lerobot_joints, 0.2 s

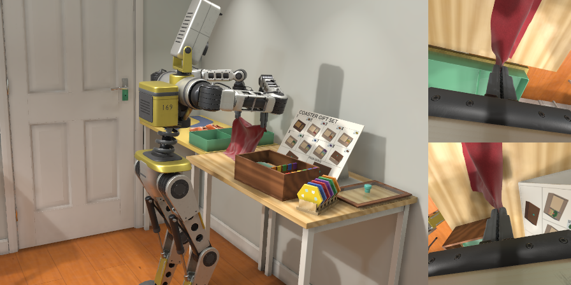R joints 83 9 -76 76 80 -101 -24, 485 -2 200, 0 0 -100, 100 -2 0, 2. L joints 90 44 -87 91 90 -94 -45, 489 221 201, 0 1 -100, -100 2 0, 2. Torso joints 435. Base. Camera -922 -1793 686, 52 82 -25, 85 -53 4
{"right_j1.pos": 82.9, "right_j2.pos": 9.0, "right_j3.pos": -75.5, "right_j4.pos": 75.6, "right_j5.pos": 79.5, "right_j6.pos": -100.9, "right_j7.pos": -24.0, "right_grip.pos": 2, "left_j1.pos": 90.3, "left_j2.pos": 44.1, "left_j3.pos": -86.6, "left_j4.pos": 90.7, "left_j5.pos": 90.2, "left_j6.pos": -94.1, "left_j7.pos": -44.5, "left_grip.pos": 2, "t1.pos": 434.6, "forward.pos": 0.0, "left.pos": 0.0, "turn_left.pos": 0.0}

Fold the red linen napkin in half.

{"right_j1.pos": 88.1, "right_j2.pos": 6.2, "right_j3.pos": -73.0, "right_j4.pos": 68.0, "right_j5.pos": 81.6, "right_j6.pos": -104.8, "right_j7.pos": -28.4, "right_grip.pos": 4, "left_j1.pos": 94.6, "left_j2.pos": 40.7, "left_j3.pos": -84.2, "left_j4.pos": 83.4, "left_j5.pos": 92.4, "left_j6.pos": -99.6, "left_j7.pos": -47.9, "left_grip.pos": 4, "t1.pos": 434.7, "forward.pos": 0.1, "left.pos": 0.0, "turn_left.pos": 0.0}
